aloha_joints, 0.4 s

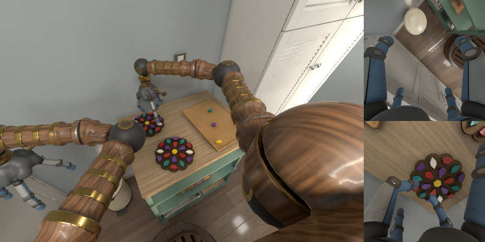R joints 38 89 -95 80 89 -84 -41, 800 -241 106, 0 0 -100, 12 99 0, 46, tips 0 -34 179, 146 0 158, 0 32 179, -111 0 181. L joints -45 79 88 116 -81 -97 20, 604 328 119, 0 0 -100, 0 -100 0, 195, tips 0 110 179, 110 0 179, 0 -110 179, -110 0 179. Torso joints 348. Base. Head -32 46. Camera 108 -44 714, 59 -37 -72, -53 -85 0
[-0.792, 1.378, 1.530, 2.026, -1.411, -1.690, 0.351, 1.00, 0.000, 0.110, 0.179, 0.110, 0.000, 0.179, 0.000, -0.110, 0.179, -0.110, 0.000, 0.179, 0.661, 1.547, -1.661, 1.389, 1.559, -1.474, -0.716, 0.24, 0.000, -0.034, 0.179, 0.146, 0.000, 0.158, 0.000, 0.032, 0.179, -0.111, 0.000, 0.181, 0.348, 0.000, 0.000, 0.000, -0.557, 0.802]

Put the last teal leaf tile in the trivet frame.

[-0.790, 1.380, 1.526, 2.025, -1.415, -1.692, 0.350, 1.00, 0.000, 0.110, 0.179, 0.110, 0.000, 0.179, 0.000, -0.110, 0.179, -0.110, 0.000, 0.179, 0.823, 1.635, -1.615, 1.565, 1.636, -1.527, -0.708, 0.30, 0.000, -0.039, 0.179, 0.146, 0.000, 0.158, 0.000, 0.040, 0.179, -0.141, 0.000, 0.162, 0.346, 0.000, 0.000, 0.000, -0.558, 0.802]
